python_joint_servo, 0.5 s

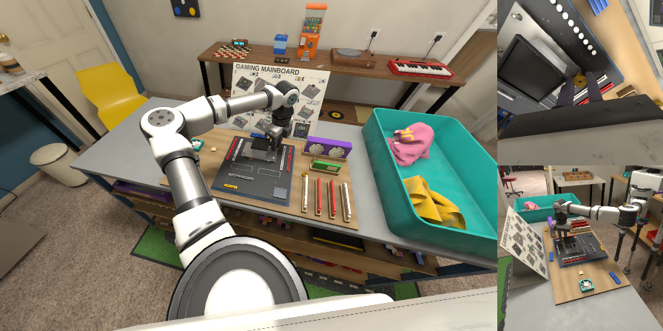R joints -29 99 91 99 81 87 71, 730 -178 886, 0 1 -100, 65 -76 0, 23. Torso joints 583. Base. Camera 246 -9 1370, 63 -7 -77, -11 -99 0
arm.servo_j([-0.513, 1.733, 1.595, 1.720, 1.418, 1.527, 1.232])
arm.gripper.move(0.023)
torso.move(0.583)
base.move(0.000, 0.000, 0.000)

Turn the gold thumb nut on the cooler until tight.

arm.servo_j([-0.511, 1.763, 1.622, 1.716, 1.388, 1.500, 0.637])
arm.gripper.move(0.038)
